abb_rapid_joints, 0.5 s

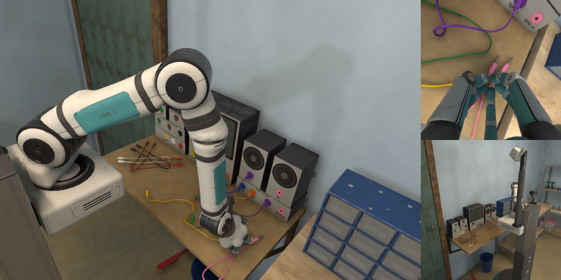R joints 52 54 118 -58 -30 118, 452 -319 51, 57 -2 -82, -29 -94 -17, 15, tips 0 -16 147, 15 -5 146, 9 13 147, -9 12 146, -14 -5 146. Torso joints 894. Base. Camera -96 -623 853, 63 55 -55, 69 -72 7
MoveAbsJ [51.5,54.2,118.4,-58.4,-30.1,118.4], vmax, fine, tool0;
g_MoveTo 15.2;
Set_thumb [0.0,-15.8,146.7];
Set_index [14.7,-4.9,146.4];
Set_middle [9.4,12.7,146.6];
Set_ring [-9.0,12.3,146.4];
Set_little [-14.4,-5.0,146.2];
Set_torso [893.5];
Set_base [0.0,0.0,0.0];

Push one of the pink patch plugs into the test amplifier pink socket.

MoveAbsJ [50.0,58.7,114.5,-54.5,-36.8,116.2], vmax, fine, tool0;
g_MoveTo 15.6;
Set_thumb [0.0,-16.0,146.8];
Set_index [14.9,-4.9,147.0];
Set_middle [9.3,12.6,146.9];
Set_ring [-9.4,12.8,146.8];
Set_little [-15.4,-5.1,146.5];
Set_base [0.1,0.0,0.0];
